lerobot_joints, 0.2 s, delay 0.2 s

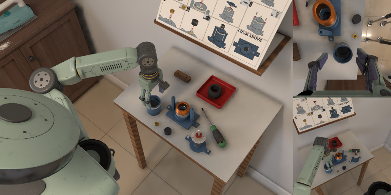R joints -79 104 78 119 70 92 48, 615 113 100, 0 -3 -100, -100 0 0, 81. Torso joints 597. Base. Camera 140 -396 1064, 38 45 -81, 66 -74 -10
{"j1.pos": -79.2, "j2.pos": 104.1, "j3.pos": 77.5, "j4.pos": 118.8, "j5.pos": 70.3, "j6.pos": 92.4, "j7.pos": 48.0, "grip.pos": 68, "t1.pos": 597.0, "forward.pos": 0.0, "left.pos": 0.0, "turn_left.pos": 0.0}

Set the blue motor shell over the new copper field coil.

{"j1.pos": -79.7, "j2.pos": 104.6, "j3.pos": 78.4, "j4.pos": 119.6, "j5.pos": 71.7, "j6.pos": 92.6, "j7.pos": 48.0, "grip.pos": 68, "t1.pos": 597.0, "forward.pos": 0.1, "left.pos": 0.2, "turn_left.pos": 0.0}
